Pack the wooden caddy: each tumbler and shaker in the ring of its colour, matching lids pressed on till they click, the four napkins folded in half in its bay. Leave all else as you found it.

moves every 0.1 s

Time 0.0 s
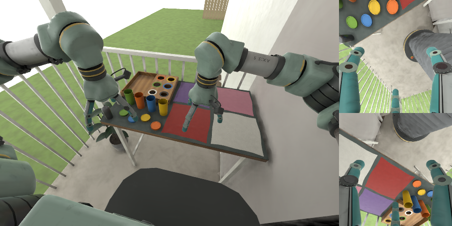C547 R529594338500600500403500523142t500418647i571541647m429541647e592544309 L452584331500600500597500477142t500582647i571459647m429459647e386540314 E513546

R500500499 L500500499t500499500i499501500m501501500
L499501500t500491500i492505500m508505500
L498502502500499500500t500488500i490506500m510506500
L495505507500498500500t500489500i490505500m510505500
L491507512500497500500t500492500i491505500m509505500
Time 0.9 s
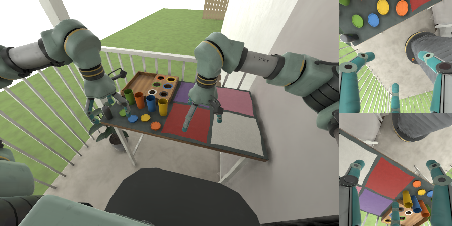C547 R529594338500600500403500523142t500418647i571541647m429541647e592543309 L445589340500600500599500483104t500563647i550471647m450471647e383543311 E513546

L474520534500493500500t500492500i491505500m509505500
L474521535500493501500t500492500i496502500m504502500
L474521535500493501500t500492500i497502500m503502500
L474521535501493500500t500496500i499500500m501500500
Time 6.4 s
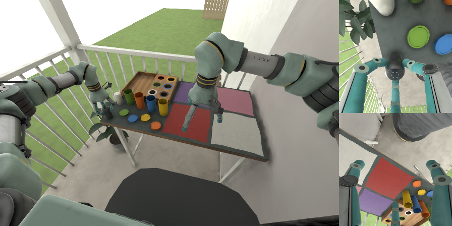C547 R529594338500600500403500523142t500418647i571541647m429541647e592543309 L409633385500600500599500512040t500527647i525486647m476486647e389563318 E513546

hold
Lm511507495
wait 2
R501498498 L501498499
R501493499e500494500 L501493499e502493502
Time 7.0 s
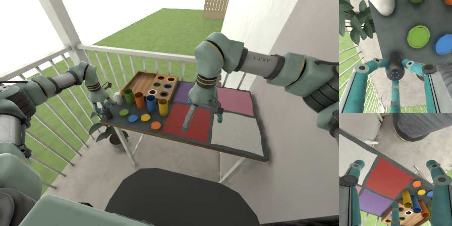C547 R529594337500600500403500523142t500418647i571541647m429541647e592543308 L409633385500600500599500512037t500525647i524486646m477487646e389563318 E513546

R501485499e500486500 L501485499e502485502
R501477499e500477500 L501475499e501477501
R501470498e500472500 L500468498e501472501
R501468498e500469500 L500466498t500489496i487508495m512507495e501470501
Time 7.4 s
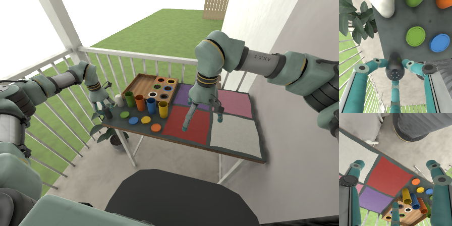C547 R530591330500600500403500523142t500418647i571541647m429541647e593539301 L411631377500600500599500512037t500525647i524486646m477487646e390559310 E513546

R501469499e500470500 L500468499t500488495i487509494m513508494e501470501
R501471499e500471500 L501470499t500487494i485510493m514509493e502471502
R501472499e500472500 L501471499i484510493m515509493e502472502
R500472498e500472500 L501472498e502473502
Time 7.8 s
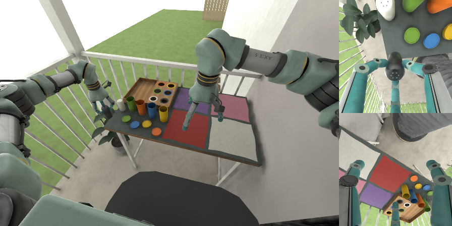C547 R532594335500600500403500523142t500418647i571541647m429541647e595542306 L412633383500600500599500512036t500525646i524486646m477487646e392562316 E513546

R500473498e500473500 L501472498e502473501
R500472498e500472500 L500472498e502472501
R501475499e500474500 L500474499e502473502
R501481499e500479501 L501480499e503477502
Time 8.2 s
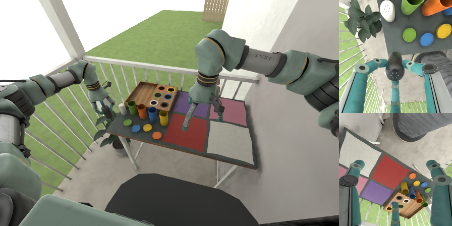C547 R526590333500600500403500523142t500418647i571541647m429541647e589539304 L406629380500600500599500512036t500525646i524486646m478487646e385559313 E513546

R501490499 L501489499
hold
hold
hold
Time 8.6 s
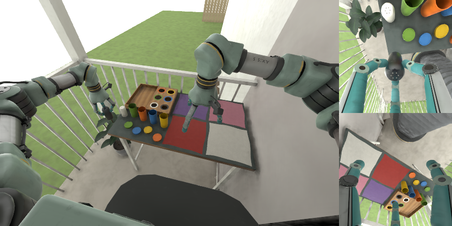C546 R529595330500600500403500523142t500418647i571541647m429541647e592544301 L409634378500600500599500512036t500525646i524486646m478487646e388563311 E513546

hold
hold
hold
B501504495
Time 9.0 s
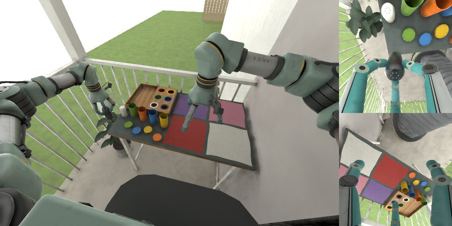C546 R529594330500600500403500523142t500418647i571541647m429541647e592543301 L409633378500600500599500512036t500525646i524486646m478487646e388562311 E513546

B503510485
B506518473
L499500500 B509526462
B512534452
